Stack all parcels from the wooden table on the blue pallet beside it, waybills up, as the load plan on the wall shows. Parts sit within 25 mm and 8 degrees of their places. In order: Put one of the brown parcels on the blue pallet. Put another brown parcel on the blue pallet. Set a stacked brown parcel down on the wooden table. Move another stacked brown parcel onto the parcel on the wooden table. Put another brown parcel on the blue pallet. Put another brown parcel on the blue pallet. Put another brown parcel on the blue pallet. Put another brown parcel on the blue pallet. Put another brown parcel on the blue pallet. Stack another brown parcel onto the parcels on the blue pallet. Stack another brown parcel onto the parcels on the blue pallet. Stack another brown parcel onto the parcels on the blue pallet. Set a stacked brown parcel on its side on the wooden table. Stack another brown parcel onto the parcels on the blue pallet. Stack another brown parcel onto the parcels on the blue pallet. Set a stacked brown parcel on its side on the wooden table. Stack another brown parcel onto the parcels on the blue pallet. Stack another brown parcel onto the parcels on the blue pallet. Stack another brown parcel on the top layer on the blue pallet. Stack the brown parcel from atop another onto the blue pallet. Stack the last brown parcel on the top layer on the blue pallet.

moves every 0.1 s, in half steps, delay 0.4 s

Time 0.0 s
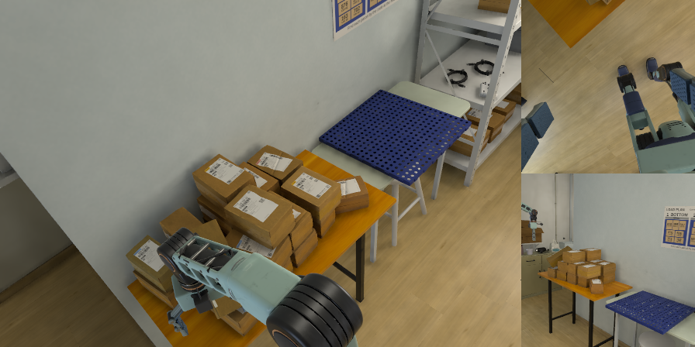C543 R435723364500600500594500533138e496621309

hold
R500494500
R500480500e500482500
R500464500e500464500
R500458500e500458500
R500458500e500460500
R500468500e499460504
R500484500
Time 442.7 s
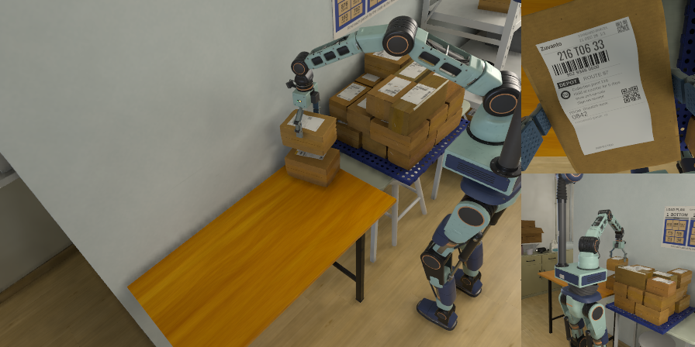C543 R505753579500600500553500585132e579654544

R553426544500504500500
R568454558500506500500
R577478567500506500500
R580492569499508497500
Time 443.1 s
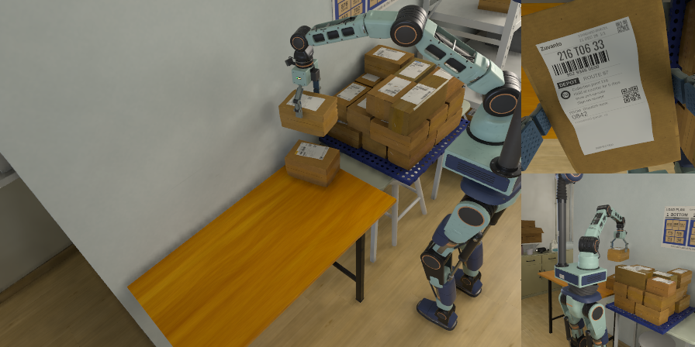C543 R507730581500600500554500584132e584646542

R581498572499508497500
R577500575501506498500
R576498576500506500500
R573498577500508500500
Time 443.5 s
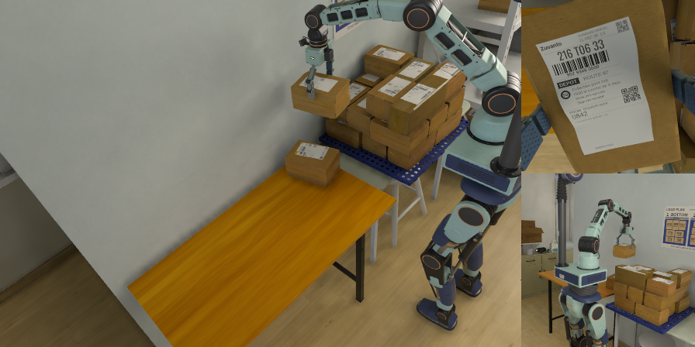C543 R522721594499600500557500582132e594637545

R571498580501508498500
R570500580501508498500
R569500584501508498500
R568498586502506501500
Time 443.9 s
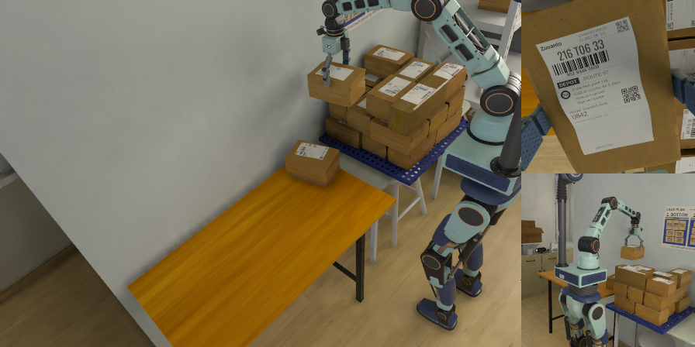C543 R539721611500600500561501579132e601633551

R565498584502506501500
R562498584501508498500
R559500585501508498500
R558500587502506501500
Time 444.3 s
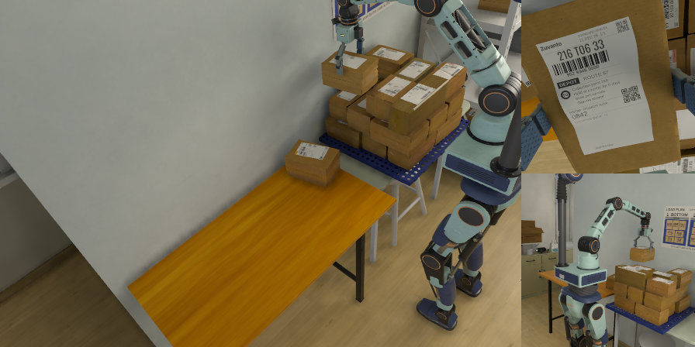C543 R555721629500600500566500575132e606634559

R558498584502506501500
R553498579500506500500
R540500562501504498500
R526500543503504499500
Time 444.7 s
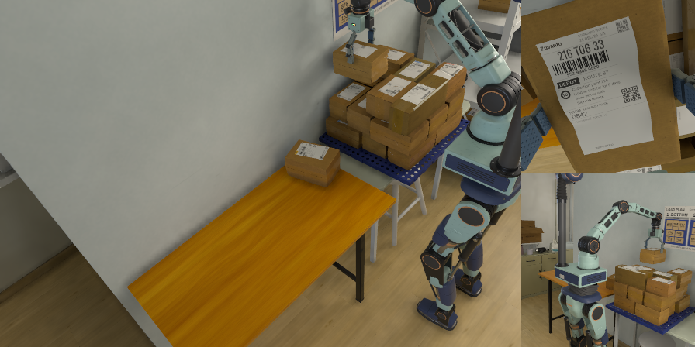C543 R568722648500600500570500572132e610639570

R512498519
hold
hold
hold
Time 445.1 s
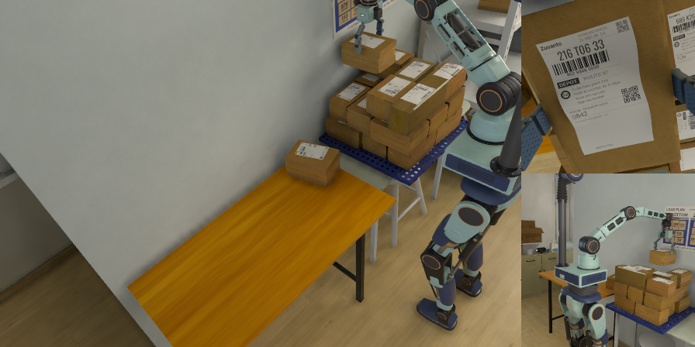C543 R579722663500600499572500569132e613649582

hold
hold
R500514500
R500534500
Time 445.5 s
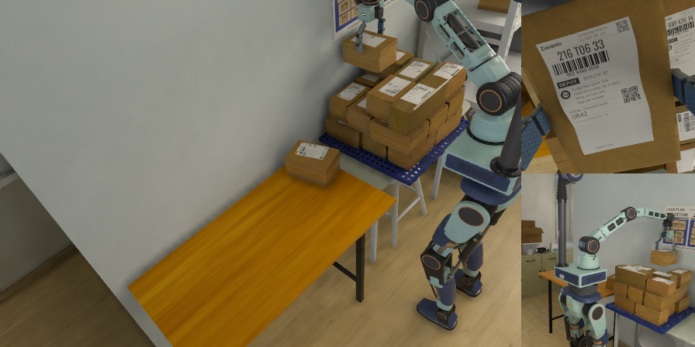C543 R580722665500600500573499569132e614650583

R501552498
R501560498
R501566498e486514504
R501566498e485516505
R502566497500500500500
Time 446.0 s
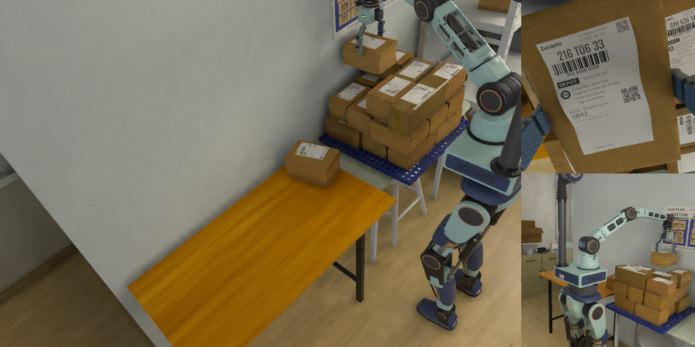C543 R580726665500600500573500569132e614650583

R504564498
R501548498
R501536498
R501526498
